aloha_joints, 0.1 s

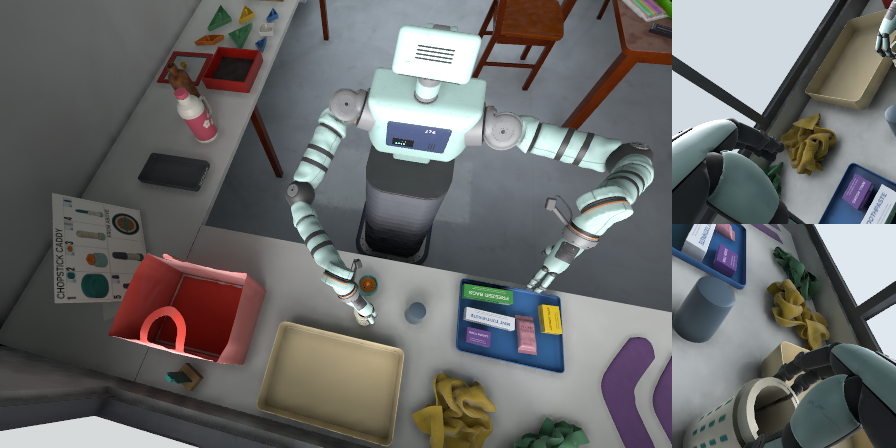R joints 69 33 -52 68 93 -66 5, 613 -53 139, 0 0 -100, 58 82 0, 51, tips 13 7 106, 23 69 106, 3 72 106. L joints 52 93 -16 112 121 -92 48, 464 343 394, 0 0 -100, -96 29 0, 81, tips 13 10 103, 18 -89 104, 3 -90 105. Torso joints 250. Base. Camera 789 -21 1183, -39 -17 -91, -24 97 -7
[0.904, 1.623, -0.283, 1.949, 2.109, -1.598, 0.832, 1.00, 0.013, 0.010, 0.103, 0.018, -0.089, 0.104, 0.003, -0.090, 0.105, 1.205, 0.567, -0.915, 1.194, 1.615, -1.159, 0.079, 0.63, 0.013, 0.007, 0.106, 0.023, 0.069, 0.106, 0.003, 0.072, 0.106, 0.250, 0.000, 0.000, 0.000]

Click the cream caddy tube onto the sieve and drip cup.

[0.904, 1.624, -0.283, 1.949, 2.109, -1.599, 0.832, 1.00, 0.013, 0.010, 0.103, 0.018, -0.089, 0.104, 0.003, -0.089, 0.105, 1.220, 0.583, -0.910, 1.214, 1.631, -1.182, 0.100, 0.44, 0.014, 0.031, 0.104, 0.022, 0.057, 0.105, 0.003, 0.060, 0.104, 0.250, 0.000, 0.000, 0.000]
